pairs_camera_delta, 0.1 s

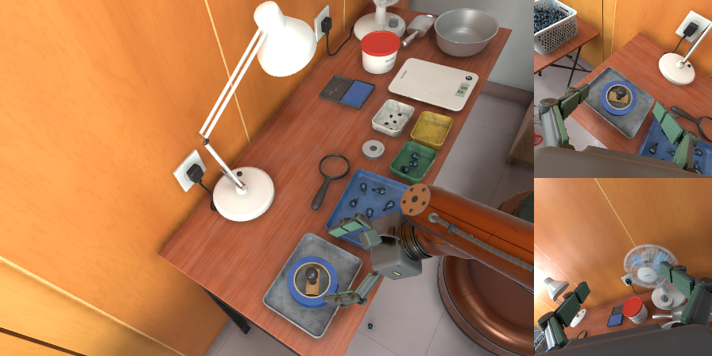R 555 -632 929, -92 -15 37, 38 -58 72, 138. L 128 170 730, -58 37 73, 17 -82 55, 128. Camera 837, -16 -57 -81

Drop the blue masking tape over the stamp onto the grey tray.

R: position x=+0 y=+0 z=+0 | L: position x=+6 y=-11 z=-19 rotation rx=+0.1 ry=+0.1 rz=+0.0
